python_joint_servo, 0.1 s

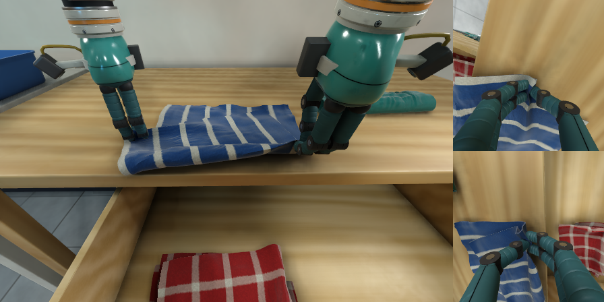R joints 128 52 -121 130 -112 52 112, 405 -117 822, 24 0 -97, -97 3 -24, 0, tips 0 -6 145, 12 3 146, -12 5 146. L joints 95 61 -84 107 -96 73 90, 473 164 798, 1 -1 -100, 93 38 1, 0, tips 0 10 146, 12 -6 147, -12 -8 147. Torso joints 425. Base. Head 0 38. Camera 188 0 971, 79 0 -61, 0 -100 0
right.servo_j([2.239, 0.902, -2.120, 2.273, -1.953, 0.915, 1.959])
right.gripper.move(0.000)
right.move_thumb(0.000, -0.006, 0.145)
right.move_index(0.012, 0.003, 0.146)
right.move_middle(-0.012, 0.005, 0.146)
left.servo_j([1.664, 1.058, -1.473, 1.862, -1.671, 1.273, 1.572])
left.gripper.move(0.000)
left.move_thumb(0.000, 0.010, 0.146)
left.move_index(0.012, -0.006, 0.147)
left.move_middle(-0.012, -0.008, 0.147)
torso.move(0.425)
base.move(0.000, 0.000, 0.000)
head.move(0.001, 0.661)

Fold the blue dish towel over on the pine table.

right.servo_j([2.240, 0.902, -2.119, 2.272, -1.951, 0.915, 1.957])
right.move_thumb(0.000, 0.009, 0.137)
right.move_index(0.012, -0.009, 0.140)
right.move_middle(-0.012, -0.007, 0.141)
left.servo_j([1.661, 1.058, -1.476, 1.858, -1.674, 1.270, 1.568])
left.move_thumb(0.000, -0.004, 0.139)
left.move_index(0.012, 0.003, 0.142)
left.move_middle(-0.012, 0.003, 0.142)
